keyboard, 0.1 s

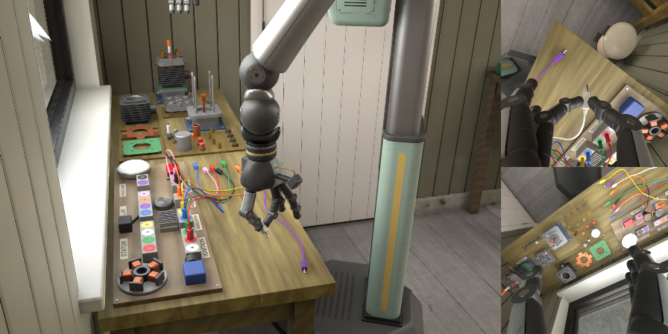R -188 232 1641, 0 100 0, -24 0 -97, 126, tips 0 -75 145, 23 74 147, 0 74 147, -23 74 147. L 22 569 941, 3 100 -3, -74 0 -68, 5, tips 0 14 143, 23 -77 145, 0 -9 144, -23 -77 145. Base. Camera 686, 0 43 90, 100 1 0

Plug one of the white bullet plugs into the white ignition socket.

L> a14 r2 w3 i4 q5 j4 x5
